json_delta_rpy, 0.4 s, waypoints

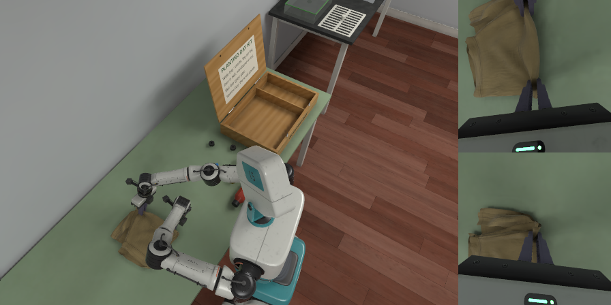R 665 1 22, 18 19 -96, -14 -96 -22, 10. L 479 34 24, 25 16 -96, -13 -97 -19, 12. Base. Camera -30 551 1621, 22 -54 -81, -92 -38 0

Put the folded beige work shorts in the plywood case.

{"right": {"position": {"x": 0.0, "y": 1.0, "z": 1.0}, "rotation": {"roll": -0.3, "pitch": -0.1, "yaw": 0.1}, "grip": 0.04}, "left": {"position": {"x": -1.0, "y": 0.9, "z": 2.1}, "rotation": {"roll": 0.0, "pitch": 0.0, "yaw": 0.1}, "grip": 0.06}}
